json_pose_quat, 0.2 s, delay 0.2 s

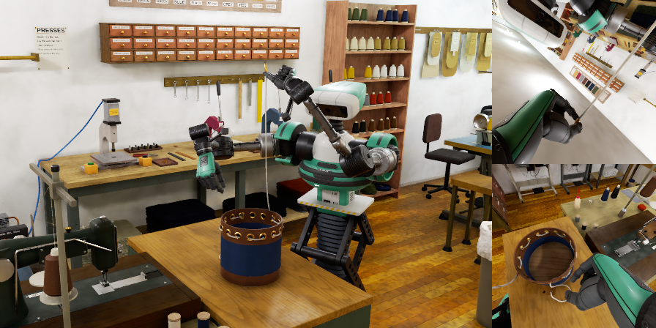R 518 -224 1139, -44 28 -85, 87 35 -34, 8, tips 15 30 125, 15 63 126, 6 43 74, -10 40 66, -21 39 59. L 389 -118 1548, -2 -94 34, 99 1 10, 0, tips 17 -37 124, 17 -57 125, 7 -45 62, -10 -43 56, -22 -42 51. Base. Camera 2010 835 1708, -81 -52 -25, -54 84 2
{"right": {"position": [0.518, -0.224, 1.139], "rotation": [0.273, -0.569, -0.776, 0.016], "gripper": 0.008, "thumb": [0.015, 0.030, 0.125], "index": [0.015, 0.063, 0.126], "middle": [0.006, 0.043, 0.074], "ring": [-0.010, 0.040, 0.066], "little": [-0.021, 0.039, 0.059]}, "left": {"position": [0.389, -0.118, 1.548], "rotation": [0.603, 0.433, 0.379, -0.553], "gripper": 0.000, "thumb": [0.017, -0.037, 0.124], "index": [0.017, -0.057, 0.125], "middle": [0.007, -0.045, 0.062], "ring": [-0.010, -0.043, 0.056], "little": [-0.022, -0.042, 0.051]}, "base": [0.000, 0.000, 0.000]}

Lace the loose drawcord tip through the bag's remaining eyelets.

{"right": {"position": [0.519, -0.197, 1.125], "rotation": [0.264, -0.491, -0.830, 0.032], "thumb": [0.015, 0.029, 0.125], "middle": [0.006, 0.044, 0.074], "ring": [-0.010, 0.040, 0.065], "little": [-0.021, 0.039, 0.058]}, "left": {"position": [0.396, -0.111, 1.470], "rotation": [0.550, 0.439, 0.548, -0.452], "thumb": [0.018, -0.045, 0.122], "index": [0.018, -0.049, 0.122], "ring": [-0.011, -0.043, 0.055], "little": [-0.021, -0.041, 0.051]}}
